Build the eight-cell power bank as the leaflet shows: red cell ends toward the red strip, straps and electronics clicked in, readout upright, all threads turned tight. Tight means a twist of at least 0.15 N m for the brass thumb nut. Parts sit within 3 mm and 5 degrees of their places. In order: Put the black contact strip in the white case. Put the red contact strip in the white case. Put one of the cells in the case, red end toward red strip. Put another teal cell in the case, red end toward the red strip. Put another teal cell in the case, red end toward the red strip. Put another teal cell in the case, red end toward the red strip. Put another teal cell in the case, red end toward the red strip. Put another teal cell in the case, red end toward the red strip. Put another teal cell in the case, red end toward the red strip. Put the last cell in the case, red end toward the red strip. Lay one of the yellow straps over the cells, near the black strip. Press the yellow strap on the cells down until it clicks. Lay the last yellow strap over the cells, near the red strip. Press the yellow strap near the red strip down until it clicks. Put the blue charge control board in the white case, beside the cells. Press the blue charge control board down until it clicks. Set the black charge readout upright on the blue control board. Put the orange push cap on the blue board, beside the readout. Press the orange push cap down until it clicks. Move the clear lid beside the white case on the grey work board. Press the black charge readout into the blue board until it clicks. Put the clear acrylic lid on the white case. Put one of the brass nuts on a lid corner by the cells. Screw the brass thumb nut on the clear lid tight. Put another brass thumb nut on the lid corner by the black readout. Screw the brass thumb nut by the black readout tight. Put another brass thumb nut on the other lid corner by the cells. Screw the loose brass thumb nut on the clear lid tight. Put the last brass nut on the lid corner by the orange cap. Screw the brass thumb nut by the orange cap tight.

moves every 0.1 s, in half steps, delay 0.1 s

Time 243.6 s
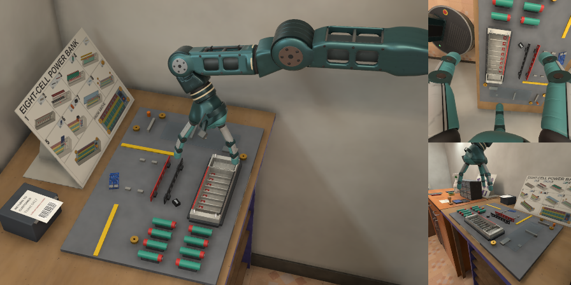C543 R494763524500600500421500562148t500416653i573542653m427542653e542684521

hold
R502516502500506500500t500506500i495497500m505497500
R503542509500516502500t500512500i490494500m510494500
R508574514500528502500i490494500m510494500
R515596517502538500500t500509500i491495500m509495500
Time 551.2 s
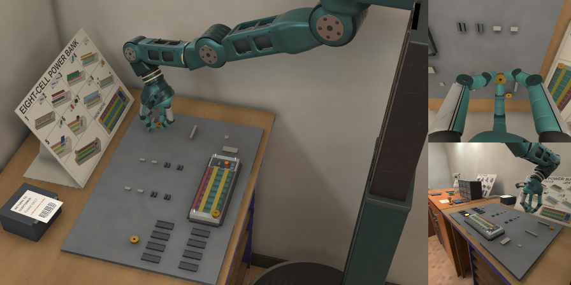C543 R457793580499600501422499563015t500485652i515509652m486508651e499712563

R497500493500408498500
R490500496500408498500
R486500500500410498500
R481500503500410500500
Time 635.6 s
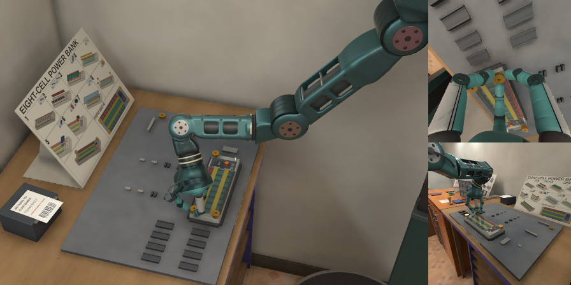C543 R484803507499600501452499588022t500481651i517510652m483510652e541735521

R500498498500376500500
R502500500500378500500t500500499e438412461
R504498499500382500500t500500499
R502496498500386498500t500500499
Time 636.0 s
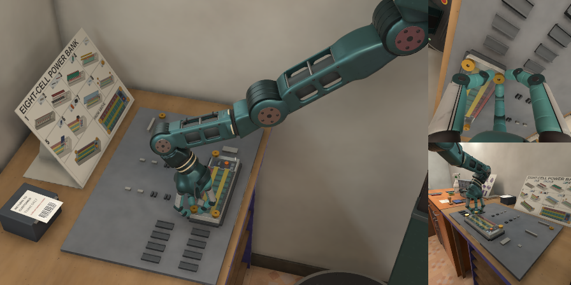C543 R484803507499600500402499518022t500480652i517510652m483510652e527718514

R504502499500390498500t500501500
R500500500500394498500m499500500
R504504501502394500500t500500501
R500500500502388502500t500499501i501501500m499501500
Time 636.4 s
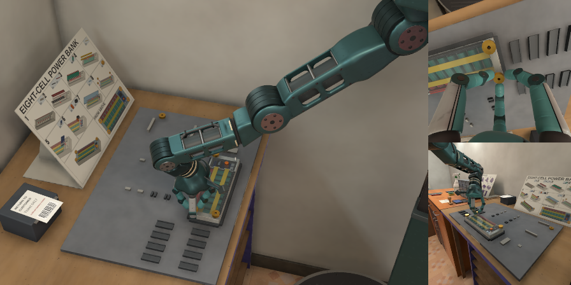C543 R484803506500600499418500442023t500480651i517510652m483510652e530721508

R502500500500382500500
R504500501500378500500
R504502501502376500500t500499500m499501500
R504502501502378500500m499501501
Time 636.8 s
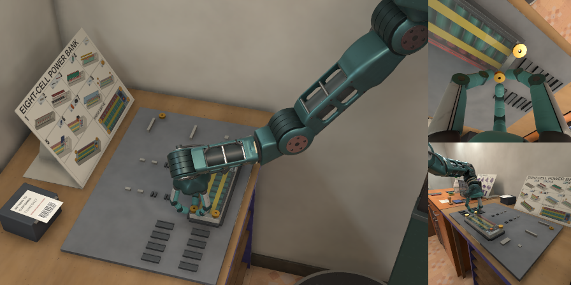C543 R484803506500600499489499401025t500479652i518510652m482510652e545736506

R502500500500376500500
R502500502500378500500
R502500502500380502500i501500500
R500500500500382502500
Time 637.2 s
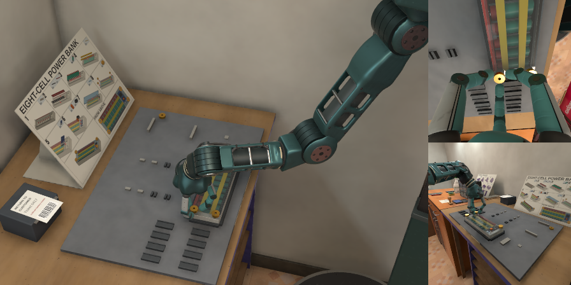C543 R484803506501600500570499428026t500478652i518511652m481511652e560746510

R500500502500396502500
R498500502500438502500
hold
hold
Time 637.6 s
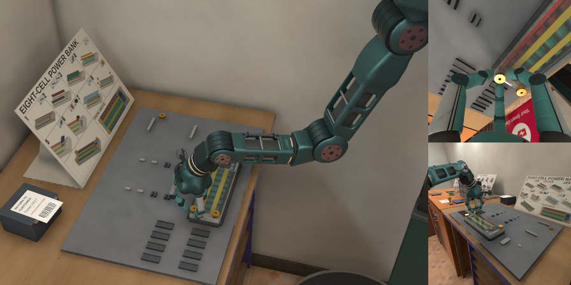C543 R484803506500600500599500489027t500478652i519511652m481511653e567750515

hold
hold
hold
R504500503
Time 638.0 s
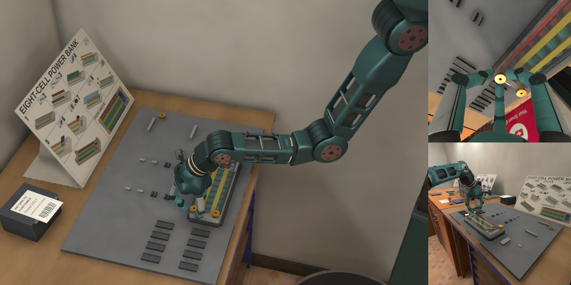C543 R484803506500600500600500490027t500478652i519511652m481511653e567750515

hold
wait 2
Rt500502500i498499500m503498500
R498500500500504500500t500508500i493496500m504497500
R500502500500512500500t500509501i492495501
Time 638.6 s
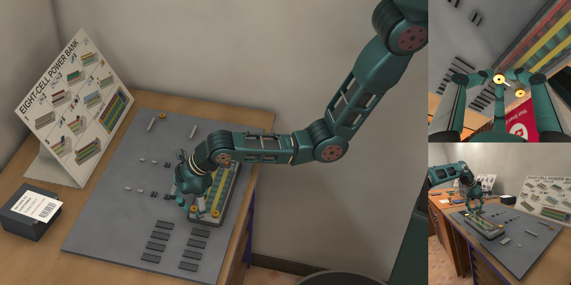C543 R484803507500600500600500490026t500479652i519511652m481511653e567750515

R500502498500526500500t500504500i496498500m505497500
R502502498500560498500m501499499
R502502498500596498500t500505497i494496496m506496497
R500502498500616500500t500510495i489493493m510494494
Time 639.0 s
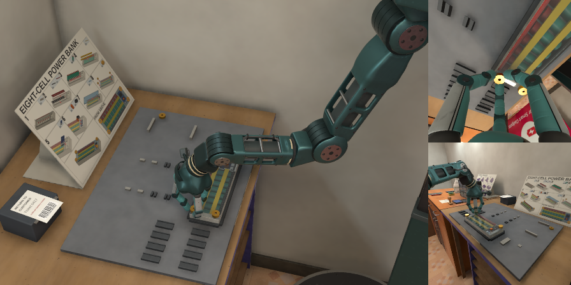C543 R484803507500600500595500469018t500483653i515509653m485509653e566749514

R500500500500622500500t500514493i486492492m514492492
R498500500500622500500t500513494i487493493m513492493
R498500500500624500500
R498498500500624500500m512493494
